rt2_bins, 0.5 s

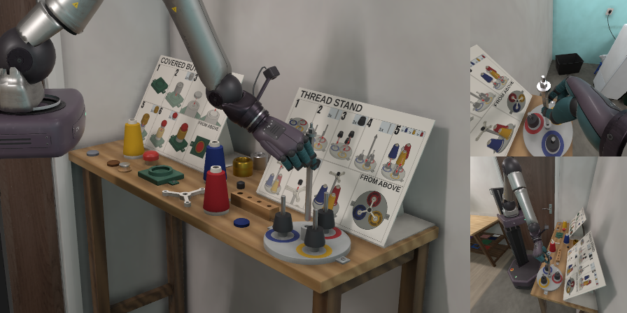R 632 -26 191, 53 29 -80, 51 -86 2, 1, tips 15 35 124, 16 58 125, 7 44 66, -10 41 59, -20 38 54. Base. Camera 359 -1384 674, 8 94 -32, 100 -9 0

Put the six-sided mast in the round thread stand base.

0 128 128 115 128 128 128 255 128 128 128 128 128 128 128 128 128 128 128 128 128 128 128 128 128 128
